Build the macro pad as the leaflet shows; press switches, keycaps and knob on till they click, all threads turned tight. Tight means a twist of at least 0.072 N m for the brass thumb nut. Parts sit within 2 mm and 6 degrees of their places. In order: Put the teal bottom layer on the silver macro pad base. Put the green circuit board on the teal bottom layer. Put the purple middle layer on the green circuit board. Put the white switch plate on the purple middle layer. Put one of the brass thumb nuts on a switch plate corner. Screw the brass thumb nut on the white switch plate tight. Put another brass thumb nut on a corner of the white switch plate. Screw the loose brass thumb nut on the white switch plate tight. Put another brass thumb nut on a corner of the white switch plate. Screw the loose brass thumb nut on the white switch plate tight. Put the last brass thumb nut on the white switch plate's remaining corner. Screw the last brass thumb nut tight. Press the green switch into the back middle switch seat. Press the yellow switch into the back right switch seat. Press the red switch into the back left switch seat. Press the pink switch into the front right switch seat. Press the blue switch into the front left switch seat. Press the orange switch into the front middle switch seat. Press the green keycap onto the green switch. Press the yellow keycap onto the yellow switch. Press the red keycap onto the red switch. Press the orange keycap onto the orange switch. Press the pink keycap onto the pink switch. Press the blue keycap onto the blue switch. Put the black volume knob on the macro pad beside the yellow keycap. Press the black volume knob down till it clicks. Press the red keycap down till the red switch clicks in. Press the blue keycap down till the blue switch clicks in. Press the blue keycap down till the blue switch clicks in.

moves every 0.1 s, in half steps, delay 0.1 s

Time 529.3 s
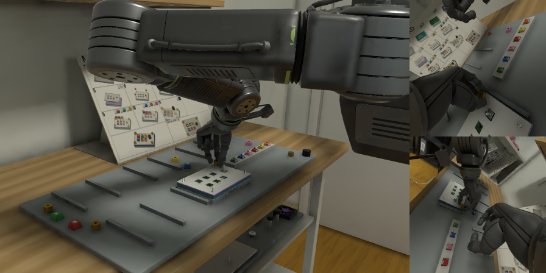C517 R527553481500600500415500447010t515523590i514556591m506536562r492534555l482533550e614492515 L509576454500600500544500410017t512477605i522447606m502448605r492466552l482466546e473507378

Lt503500500r500500502
Lt502496500i497501500m500504500
Lt500491499i497506499m503505499l501500501
Lt499487497i497509498m504507498
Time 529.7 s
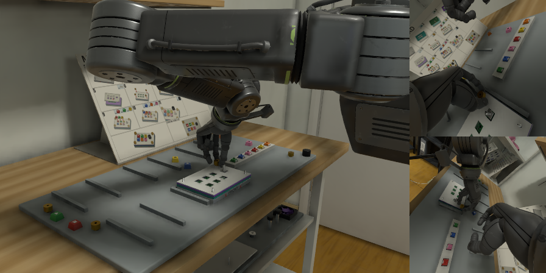C517 R527553481500600500415500447010t515523590i514556591m506536562r492534555l482533550e614492515 L509576454500600500544500410014t515475605i519446606m500451605r492466554l482467548e473507378

Lt497489497i498509498
Lm502502499r500500501
Lt497490497i500507498
Lt497490497i501508498m502501499
Lt497489497m502502499
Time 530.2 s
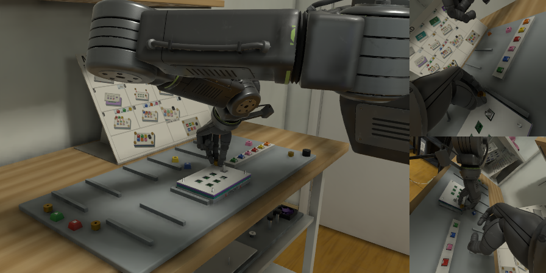C517 R527553481500600500415500448010t515523590i514556591m506536562r492534555l482533550e614492515 L509576454500600500544500410009t514473605i517450605m504453605r492466555l483467548e473507378

Lt497488497i501508498m503502499
Lt497488497i501509498l500500501
Lm502502499
Lt498488497i500509498
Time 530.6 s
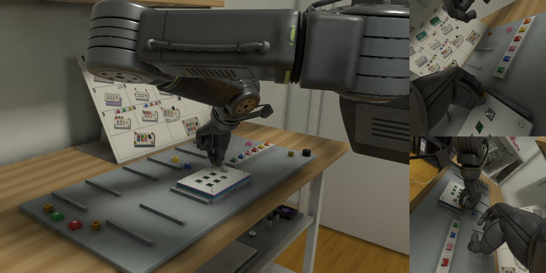C517 R526553480500600500415500447010t515523590i514556591m506536562r492534555l482533550e614492515 L509576454500600500544500410008t511472605i521451606m507452605r492466555l483467549e473507378

Lt496499499i501503499m502497500
Lt495502499i503501499m500494500
Lt495504500i504499500m499493500
Lt499504500i503498500m497496500
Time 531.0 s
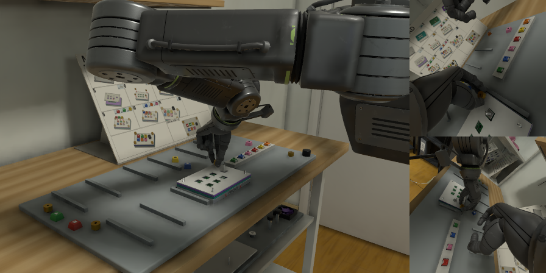C517 R527553481500600500415500447010t515523590i514556591m506536562r492534555l482533550e614492515 L509576454500600500544500410010t507473604i524453605m508447605r492466555l482467549e473507378

Lt503503500i499495500m495500500
Lt508502500i496494500m493503500
Lt509501500i494494500m494505500
Lt506498500i495498500m497505500
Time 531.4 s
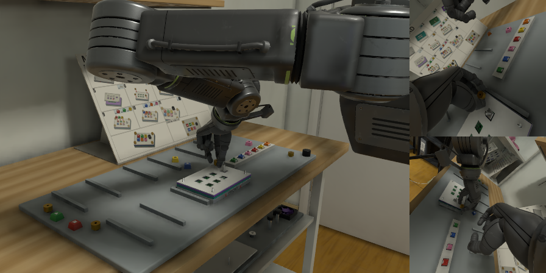C517 R527553481500600500415500448010t515523590i514556591m506536562r492534555l482533550e614492515 L509576454500600500544500410017t511477605i523448606m502446605r492466555l482467549e473507378

Lt503493499i496503499m501506499
Lt500488498i497508499m503507499
Lt499487497i498509498m503507498
Lt497490497i499508498m502503499
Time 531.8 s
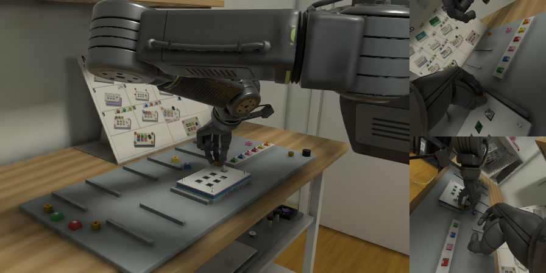C517 R527553481500600500415500447010t515523590i514556591m506536562r492534555l482533550e614492515 L509576454500600500544500410009t515472604i518449605m502453605r492466555l482467549e473507378

Lm502502499
Lt496490497
Li500508498m502501499
Lt496489497i501508498m502501499
Lt497488497i501509498m503502498
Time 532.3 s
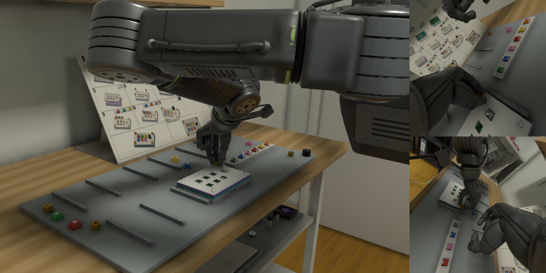C517 R527553481500600500415500447010t515523590i514556591m506536562r492534555l482533550e614492515 L509576454500600500544500410009t513473605i518450606m504452605r492466555l482467549e473507378

Lt497488497
Lt498488497i500509498m502502499
hold
Lt500492498i500506498m500501499
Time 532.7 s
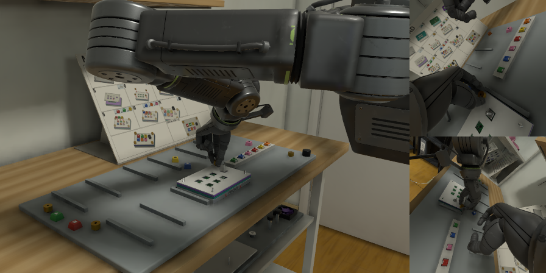C517 R526553481500600500415500447010t515523590i514556591m506536562r492534555l482533550e614492515 L509576454500600500544500410008t510472605i522452606m508451605r492466555l482467549e473507378

Lt497499499i502502499m500496500
Lt496504500i504499500m499493500
Li503498500
Lt500504500i501496500m497497500
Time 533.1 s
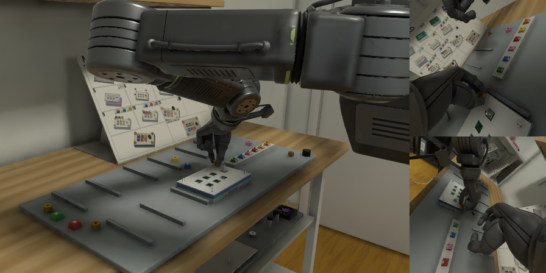C517 R527553481500600500415500447010t515523590i514556591m506536562r492534555l482533550e614492515 L509576454500600500544500410009t508472605i524454606m508449605r492466555l482467549e473507378

Lt503503500i498496500m496501500
Lt505502500i497495500m495503500
Lt499500500i500501500m501500500
Lt501500500i498497500m502498500
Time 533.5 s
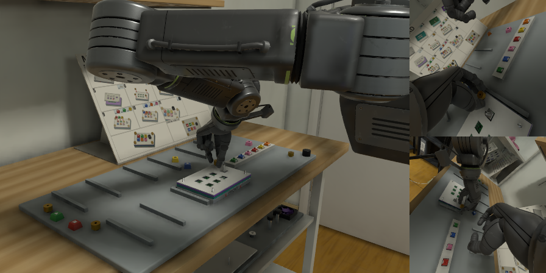C517 R527553481500600500415500448010t515523590i514556591m506536562r492534555l482533550e614492515 L509576454500600500544500410017t509477605i524449606m504445605r492466555l482467549e473507378

Lt503501499i496495499m502498500r500501500
Lt504501500i496494500l500500501
Lt503501500
Lt501495500i499505500m500505500
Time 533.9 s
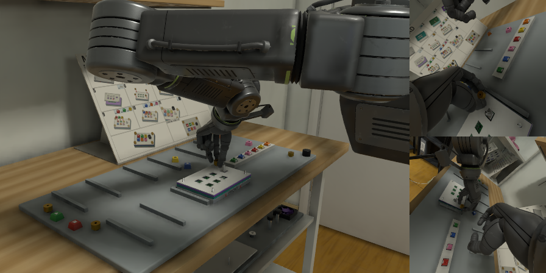C517 R527553481500600500415500447010t515523590i514556591m506536562r492534555l482533550e614492515 L509576454500600500544500410020t511477604i521445605m505444605r492466555l482467550e473507378

L500500498500504500500t501494500
L502500498500506500500i499506500m500505500
L500500498500508500500t500499500i500505500m500505500
L500500498500508500500i500505500m500505500
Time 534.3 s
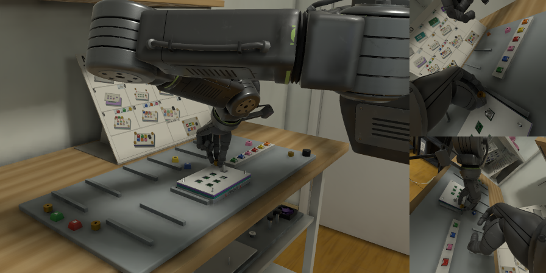C517 R527553481500600500415500447010t515523590i514556591m506536562r492534555l482533550e614492515 L509576454500600500543500410012t512474605i520449605m505449605r492467555l482467550e473507378

L500500498500510500500i500501500m500503500
L500500498500510500500t501490497i499504498m500502498l500500499
L500500498500510500500t502482494i498507497m499505497r500500498l500500498
L500498498500512500500t503477491i498511495m499508495
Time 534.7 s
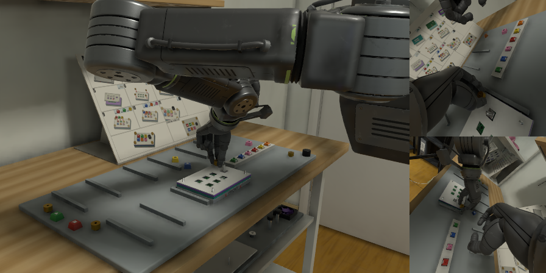C517 R527553481500600500415500448010t515523590i514556591m506536562r492534555l482533550e614492515 L509576454500600500538500407011t512474605i520451606m506451605r492467555l482467550e473506377

L500498498500518500500i498510496r500500497l501500498
L500498498500526500500l501500498e498486489
L500498498500538500500t503480492r500500498
L500498498500546500500i498510496r500500498l500500498
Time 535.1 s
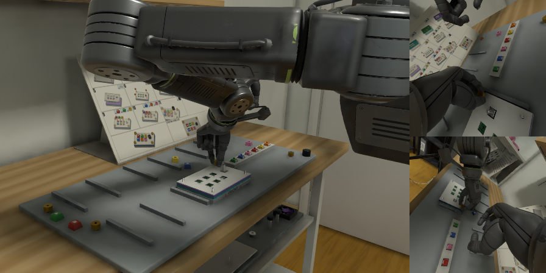C517 R527553481500600500415500448010t515523590i514556591m506536562r492534555l482533550e614492515 L509577454500600500528500404007t512471604i520452605m505452604r492467552l483467548e473505376

L500498498500550500500e498466487
L500498498502552500500t501481493m500507497r500500498l500500498
L502498498500552500500
L502498498500552500500t499481493r500500498l500500498
